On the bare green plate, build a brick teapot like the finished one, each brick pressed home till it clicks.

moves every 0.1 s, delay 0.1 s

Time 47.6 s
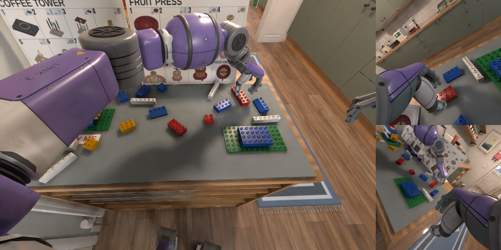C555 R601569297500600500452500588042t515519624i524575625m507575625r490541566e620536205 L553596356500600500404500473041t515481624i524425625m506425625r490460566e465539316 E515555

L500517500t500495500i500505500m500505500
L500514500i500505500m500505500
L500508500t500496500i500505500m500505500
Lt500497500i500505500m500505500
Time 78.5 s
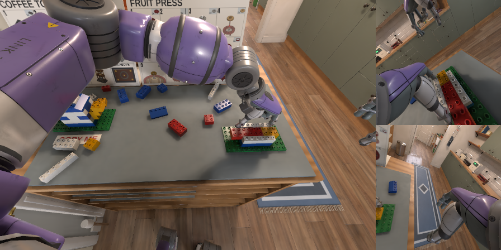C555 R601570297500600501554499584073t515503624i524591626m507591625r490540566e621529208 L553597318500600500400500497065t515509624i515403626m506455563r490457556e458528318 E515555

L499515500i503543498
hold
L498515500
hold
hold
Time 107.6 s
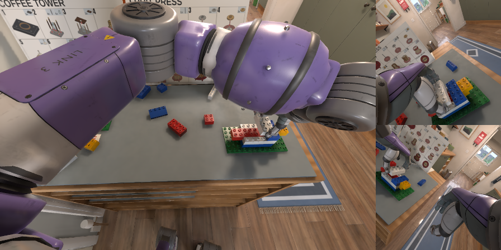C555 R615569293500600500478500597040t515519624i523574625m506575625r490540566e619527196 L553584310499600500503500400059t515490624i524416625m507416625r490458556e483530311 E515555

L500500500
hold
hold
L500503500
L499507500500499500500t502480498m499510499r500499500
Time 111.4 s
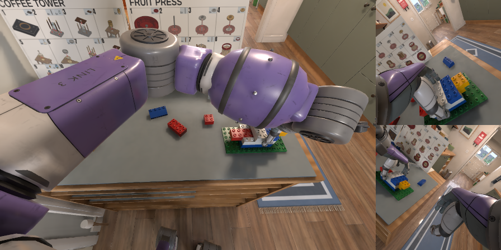C555 R615569293500600500478500597040t515519624i523574625m506575625r490540566e619527197 L553592310500600500503500400076t515499624i524409625m506409625r490459562e482538310 E515555

L497484501r500500502
L492493504500499500500e493492504
L479497510500497500500r500500501e481481509
L465498515500496500500t500499500e470473512
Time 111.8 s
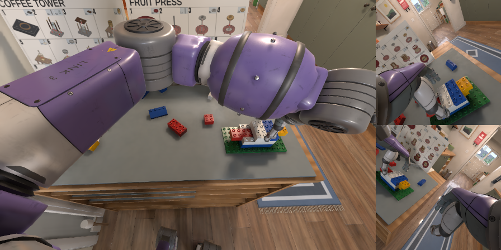C555 R615569293500600500478500597040t515519624i523574625m506575625r490540566e619527197 L551585311500600500503500400074t515498624i524409625m506409625r490460565e481534312 E515555

L453498519500495500500e458479513
L447499521499495501500e449491512
L444498523499494501500e447496508
L445498523500494501500e446496504
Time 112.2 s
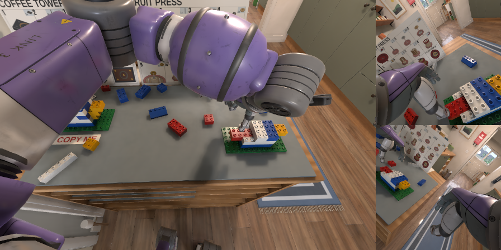C555 R615569293500600500478500597040t515519624i523574625m506575625r490540566e619527197 L532584319500600500510500401074t515498624i524409625m506409625r490460566e463526317 E515555

L445499523500494500500e444497500
L444501523500494500500e442498496
L444501523500494501500e445498491
L444501523500494501500e446499486
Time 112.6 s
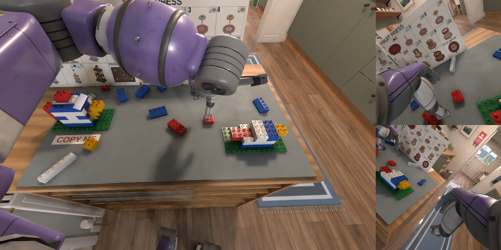C555 R615569293500600500478500597040t515519624i523574625m506575625r490540566e619527196 L508584329501600500519500402074t515498624i524409625m506409625r490460566e438525317 E515555

L445503523500495500500e447500482
L445505523500495500500e450502479
L445505522500494501500e454505477
L444505523500494501500
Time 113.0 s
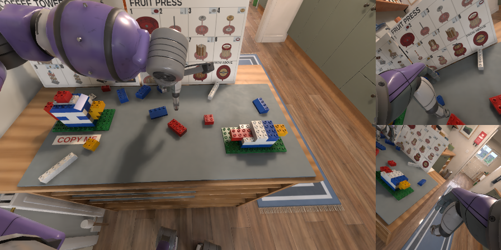C555 R615570293500600500478500597040t515519624i523574625m506575625r490540566e619527197 L484585339501600500527500404074t515498624i524409625m506409625r490460566e415525310 E515555

L445506523500494500500
L445507523500494500500
L444508523500494501500
L446507522501494501500
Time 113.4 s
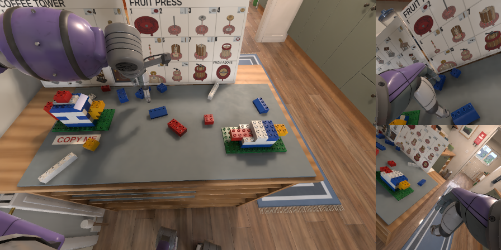C555 R615570293500600500478500597040t515519624i523574625m506575625r490540566e619527197 L459588350500600499536499407074t515497624i524409625m506409625r490460566e398528298 E515555

L451507520501495500500e482500480
L457508518500496500500
L468508513500496500500
L483508507
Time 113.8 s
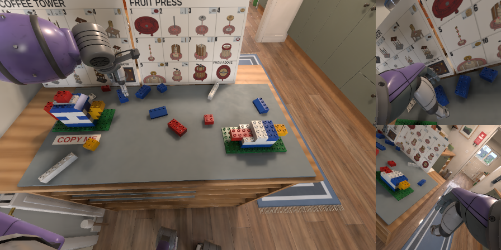C555 R615570293500600500478500597040t515519624i523574625m506575625r490540566e619527197 L437591359500600499543499410074t515497624i524409625m506409625r490460566e389529289 E515555

L493509503
L498510500
L500507500
hold
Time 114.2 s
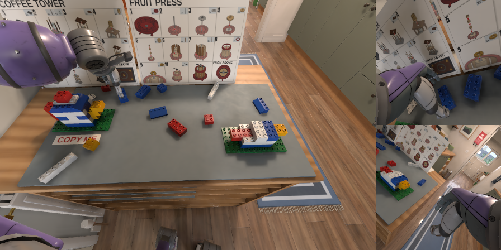C555 R615570293500600500478500597040t515519624i523574625m506575625r490540566e619527197 L432595361500600499544500410074t515497624i524409625m506409625r490460566e388530288 E515555

L501500500
hold
hold
hold
L500508500
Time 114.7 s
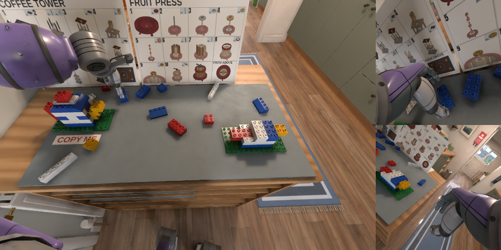C555 R615570293500600500478500597040t515519624i523574625m506575625r490540566e619527197 L432596361500600500544500410074t515497624i524409625m506409625r490460566e389530288 E515555

L500516500t500496500i500503500m500503500
L500518500t500494500i500505500m500505500
L500514500501501500500i500505500m500505500
L500508500t500495500i500505500m500505500
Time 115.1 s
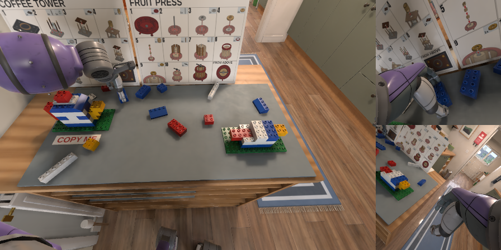C555 R615570293500600500478500597040t515519624i523574625m506575625r490540566e619527197 L432602361500600500544500410066t515493624i524412625m506413625r490460566e389532289 E515555

L500503499500500500500t500495500i500505500m500505500
L500500500t501500500i500505500m500501500
Lt500496500i500502500m500502500
Lt501488500i499504500m500505500r500500498
Lt501480499i499507500m500508499r500500497
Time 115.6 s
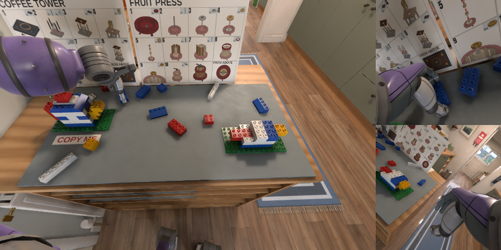C555 R615570293500600500478500597040t515519624i523574625m506575625r490540566e619527197 L432603361500600500544500410061t515492624i524416625m506416625r490460566e389533289 E515555

Lt501479498i499508499m500509498
Li499510499m500510498r500500497
L500499500r500500497
L500492500
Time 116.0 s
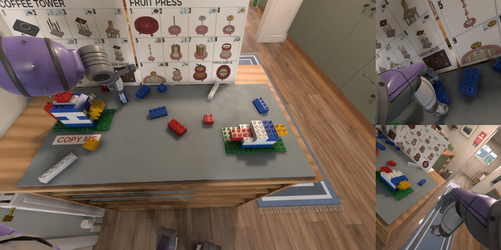C555 R615570293500600500478500597040t515519624i523574625m506575625r490540566e619527197 L432603361500600500544500410059t515490625i524416625m506416625r490460563e389533289 E515555

L502486499r500500497
L509485496500501500500
L518487492500502500500e503495504
L532488486500503500500r500499498e508494510
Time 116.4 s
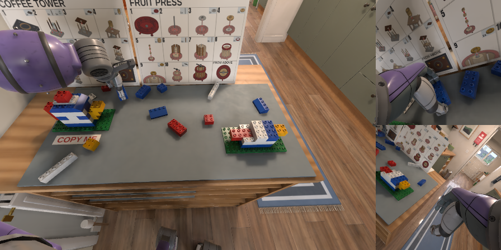C555 R615570293500600500478500597040t515519624i523574625m506575625r490540566e619527197 L434599360500600500543500410059t515490625i524416625m506416625r490459559e389531289 E515555

L545488480500505500500e514497516
L552488477500506500500e518497520
L553489477500506500500r500499499e525498524
L554488476500506500500e530498526
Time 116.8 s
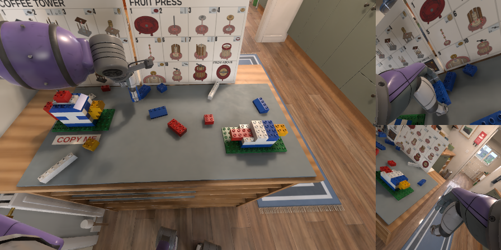C555 R615569293500600500478500597040t515519624i523574625m506575625r490540566e619527197 L452593352500600501537501407059t515490625i524416625m506416625r490459557e394529295 E515555

L554489476499506500500e534495527
L555489476499506500500
L555489476500506500500
L555490476500506500500
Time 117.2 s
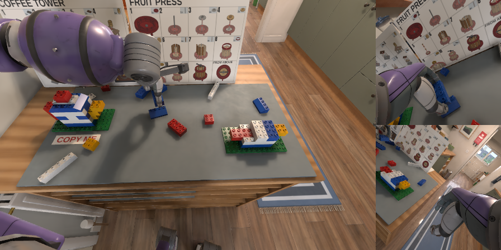C555 R615569293500600500478500597040t515519624i523574625m506575625r490540566e619527197 L476588341500600501529501404059t515490625i524416625m506416625r490458556e409528306 E515555

L555491475499506500500e550496521
L555493475499506500500e553495518
L554494477500506500500e553497514
L555495476500506499500e557494509
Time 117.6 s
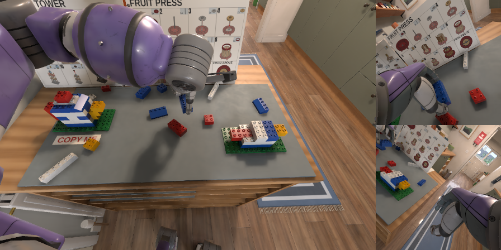C555 R615570293500600500478500597040t515519624i523574625m506575625r490540566e619527197 L500584330499600500520500402059t515490625i524416625m506416625r490458556e431527316 E515555

L556494476500506499500e558486504
L554497476500506500500e557485499
L554498476500506500500e557484494
L550500477500506499500e551491491
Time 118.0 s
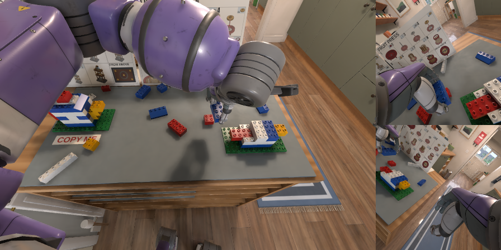C555 R615570293500600500478500597040t515519624i523574625m506575625r490540566e619527197 L524582319500600501511501401059t515490625i524416625m506416625r490458556e457522318 E515555

L545499480500505499500e543498490
L530500486500504500500e529502492
L517501492e516502495
L506505498e506502498
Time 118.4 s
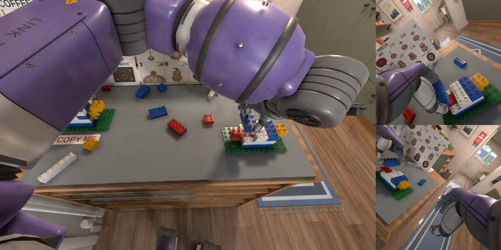C555 R615569293500600500478500597040t515519624i523574625m506575625r490540566e619527197 L543582311499600501504501400059t515490625i524416625m506416625r490458556e475520314 E515555

L501508500e501505500
L500506500t500480498i500510500r500499499
hold
hold
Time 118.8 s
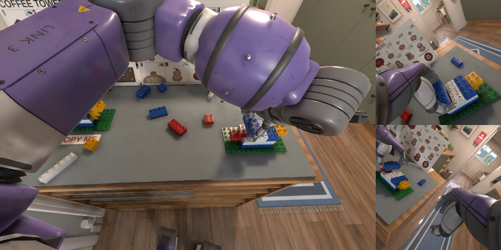C555 R615570293500600500478500597040t515519624i523574625m506575625r490540566e619527197 L544584310500600501503501400059t515490625i524416625m506416625r490457556e477522313 E515555

hold
hold
L499504500499501499500
L498508499
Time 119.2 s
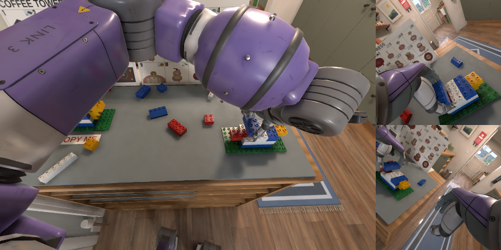C555 R615570293500600500478500597040t515519624i523574625m506575625r490540566e619527197 L544585310500600501503501400058t514490625i524417626m507416625r490457556e477522313 E515555

L499511499
L500513500
L501511500
L501507500
